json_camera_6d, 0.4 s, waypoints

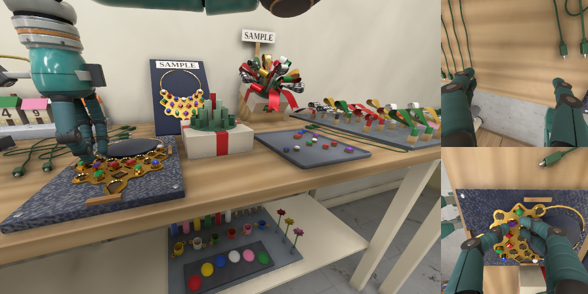R -222 6 267, -1 92 39, -36 -36 86, 15, tips 0 -17 145, 12 16 147, -12 16 147. L -442 -14 188, -25 92 30, 92 12 37, 126, tips 0 75 146, 12 -74 147, -12 -74 147. Base. Head -16 23. Camera 1010, 0 -92 -38
{"right": {"position": [-0.222, 0.006, 0.267], "rotation": [-0.934, 0.134, -0.332, -0.358, -0.362, 0.861], "gripper": 0.015, "thumb": [0.000, -0.017, 0.145], "index": [0.012, 0.016, 0.147], "middle": [-0.012, 0.016, 0.147]}, "left": {"position": [-0.442, -0.014, 0.188], "rotation": [-0.299, -0.370, 0.880, 0.922, 0.125, 0.366], "gripper": 0.126, "thumb": [0.000, 0.075, 0.146], "index": [0.012, -0.074, 0.147], "middle": [-0.012, -0.074, 0.147]}, "base": [0.000, 0.000, 0.000], "head": [-0.281, 0.393]}

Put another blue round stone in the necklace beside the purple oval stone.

{"right": {"position": [-0.097, -0.008, 0.270], "rotation": [-0.966, 0.095, -0.241, -0.259, -0.374, 0.891], "gripper": 0.016, "thumb": [0.000, -0.017, 0.145], "index": [0.012, 0.015, 0.147], "middle": [-0.012, 0.016, 0.146]}, "left": {"position": [-0.348, -0.024, 0.218], "rotation": [-0.299, -0.370, 0.880, 0.922, 0.126, 0.366], "gripper": 0.126, "thumb": [0.000, 0.075, 0.146], "index": [0.012, -0.074, 0.147], "middle": [-0.012, -0.074, 0.147]}, "base": [0.000, 0.000, 0.000], "head": [-0.281, 0.393]}
